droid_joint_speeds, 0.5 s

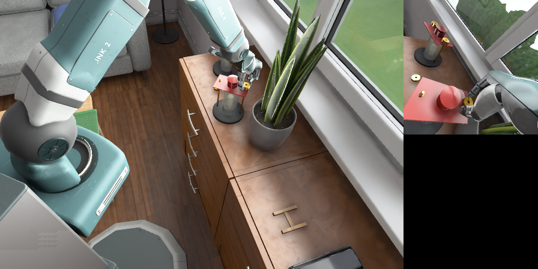R joints 27 43 103 -3 0, 619 -259 165, -1 0 -100, 89 -45 -1, 11, tips 16 28 125, 15 64 126, 6 44 70. Torso joints 763. Base. Camera -89 -353 810, 56 19 -80, 37 -93 3

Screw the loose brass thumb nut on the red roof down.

[0.00, 0.00, 0.00, 0.00, 0.00, 0.91, -0.037, 0.009, 0.001, 0.032, -0.009, 0.000, 0.000, 0.000, 0.000, 0.000, 0.000, 0.000, 0.000]
